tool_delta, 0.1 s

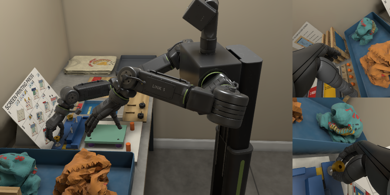R -415 863 1202, 0 100 0, -75 0 -66, 22, tips 12 22 104, 20 55 105, 5 56 105, -9 35 47, -18 35 43. L -147 602 886, 0 100 0, 98 0 19, 81, tips 13 10 103, 18 -89 104, 3 -90 105, -11 -90 102, -24 -88 86. Base. Camera 962, -1 48 88, 100 2 0

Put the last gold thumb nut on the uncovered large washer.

R498500504500501501485t501514496i499493498m500493497r500499500l500500501 L500500500500500500500 B500500500
